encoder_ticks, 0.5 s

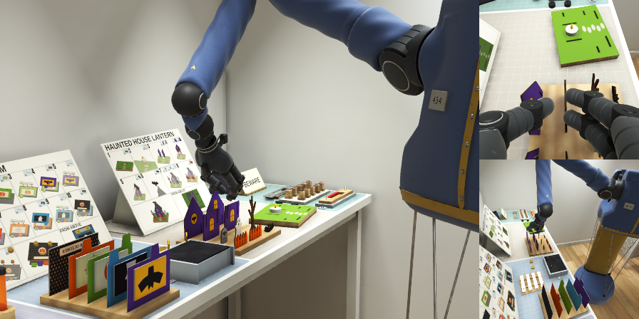R joints -33 122 -7 120 -79 1 6, 344 -741 122, -47 -41 -78, -55 83 -10, 12, tips 0 -18 177, 15 17 178, -15 17 178. Torso joints 714. Base. Camera 1143 1126 551, -41 -90 -17, -91 41 0
1675,3431,1965,3417,1154,2064,2117,12,0,-18,177,15,17,178,-15,17,178,714,0,0,2048

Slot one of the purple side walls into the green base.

1578,3483,1952,3408,1266,2058,2154,12,0,-18,177,15,17,178,-15,16,177,714,0,0,2048
